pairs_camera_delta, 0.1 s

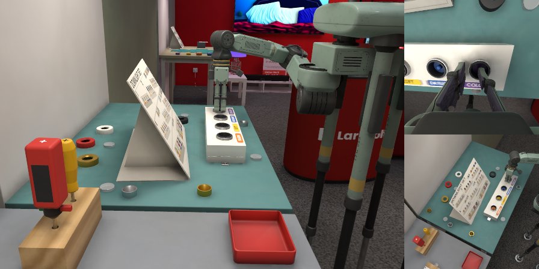R 69 -115 1285, -2 96 26, 0 -26 96, 27. Base. Camera 413, 3 -94 -34

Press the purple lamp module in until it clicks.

position x=+0 y=+9 z=+3 rotation rx=-0.5 ry=+0.0 rz=-0.1 | base forward=+0 left=+0 turn_left=+0.0
